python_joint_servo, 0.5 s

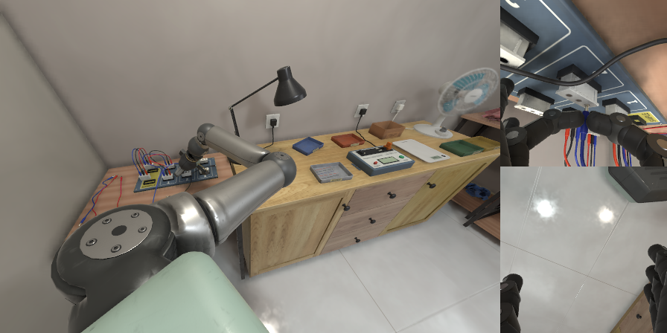R joints -9 107 -8 135 -66 0 45, 323 -412 -6, 0 0 -100, 0 100 0, 126, tips 0 -75 145, 23 74 147, 0 74 147, -23 74 147. L joints 79 -2 87 105 56 -7 -169, 323 724 43, -16 61 -77, -95 -30 -4, 1, tips 0 12 130, 23 -78 145, 0 -7 132, -23 -78 145. Torso joints 602. Base. Head 45 38. Camera 114 60 552, 55 56 -62, 71 -71 0
right.servo_j([-0.152, 1.866, -0.137, 2.351, -1.157, 0.008, 0.784])
right.gripper.move(0.126)
right.move_thumb(0.000, -0.075, 0.145)
right.move_index(0.023, 0.074, 0.147)
right.move_middle(0.000, 0.074, 0.147)
right.move_ring(-0.023, 0.074, 0.147)
left.servo_j([1.383, -0.030, 1.525, 1.839, 0.970, -0.125, -2.952])
left.gripper.move(0.001)
left.move_thumb(0.000, 0.012, 0.130)
left.move_index(0.023, -0.078, 0.145)
left.move_middle(0.000, -0.007, 0.132)
left.move_ring(-0.023, -0.078, 0.145)
torso.move(0.602)
base.move(0.000, 0.000, 0.000)
head.move(0.786, 0.664)

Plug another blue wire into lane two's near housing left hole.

right.servo_j([-0.151, 1.867, -0.138, 2.351, -1.157, 0.009, 0.784])
left.servo_j([1.384, -0.028, 1.525, 1.838, 0.972, -0.124, -2.954])
left.gripper.move(0.000)
left.move_thumb(0.000, 0.013, 0.130)
left.move_ring(-0.023, -0.077, 0.145)
